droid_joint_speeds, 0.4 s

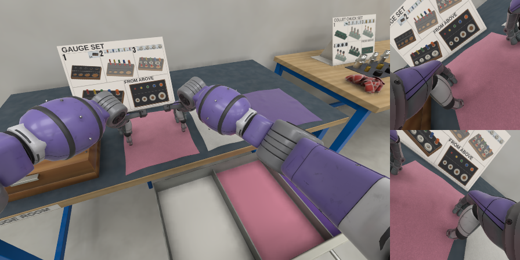R joints 88 21 -53 58 36 -61 29, 711 -166 843, 0 0 -100, 100 1 0, 45, tips 15 17 124, 21 77 126, 4 77 125, -12 77 122. L joints 106 10 -94 51 53 -53 56, 707 36 843, 0 0 -100, -100 -1 0, 45, tips 15 -17 124, 21 -76 125, 4 -76 125, -12 -78 122. Torso joints 408. Base. Head -20 41. Camera 173 -29 1296, 71 -26 -66, -34 -94 0

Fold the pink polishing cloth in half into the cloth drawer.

[-0.02, -0.01, 0.00, -0.03, -0.01, 0.03, 0.00, 0.54, 0.000, 0.000, 0.000, 0.000, 0.000, 0.000, 0.000, 0.000, 0.000, 0.000, 0.000, 0.000, -0.03, 0.00, 0.00, -0.01, -0.02, 0.02, 0.01, 0.54, 0.000, 0.000, 0.000, 0.000, 0.000, 0.000, 0.000, 0.000, 0.000, 0.000, 0.000, 0.000, 0.000, 0.000, 0.000, 0.000, 0.00, 0.00]
